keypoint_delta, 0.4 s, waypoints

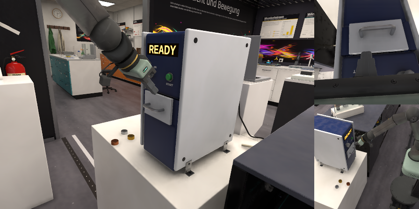R -6 130 566, 55 71 44, -63 0 78, 0. Camera 447, 1 30 95, 100 -4 0

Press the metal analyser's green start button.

R525456494502501495496501502
